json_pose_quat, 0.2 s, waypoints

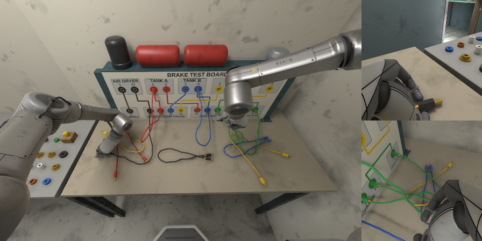R 554 -200 243, 43 35 -83, 0 -92 -39, 12, tips 16 31 123, 18 71 124, 7 47 80, -11 44 71. L 549 442 4, 15 53 -83, 96 -27 0, 9, tips 17 -33 122, 18 -69 124, 7 -47 80, -11 -43 71. Base. Head -1 47. Camera 136 -1 704, 68 -1 -73, -1 -100 0
{"right": {"position": [0.554, -0.200, 0.243], "rotation": [0.196, -0.955, 0.044, -0.218], "gripper": 0.012, "thumb": [0.016, 0.031, 0.123], "index": [0.018, 0.071, 0.124], "middle": [0.007, 0.047, 0.080], "ring": [-0.011, 0.044, 0.071]}, "left": {"position": [0.549, 0.442, 0.004], "rotation": [0.173, -0.763, -0.578, -0.232], "gripper": 0.009, "thumb": [0.017, -0.033, 0.122], "index": [0.018, -0.069, 0.124], "middle": [0.007, -0.047, 0.080], "ring": [-0.011, -0.043, 0.071]}, "base": [0.000, 0.000, 0.000], "head": [-0.011, 0.821]}

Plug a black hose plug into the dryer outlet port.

{"right": {"position": [0.555, -0.200, 0.243], "thumb": [0.017, 0.031, 0.123], "ring": [-0.011, 0.043, 0.071]}, "left": {"position": [0.549, 0.442, 0.003], "gripper": 0.002, "thumb": [0.018, -0.038, 0.122], "index": [0.019, -0.064, 0.124], "middle": [0.007, -0.047, 0.079]}}
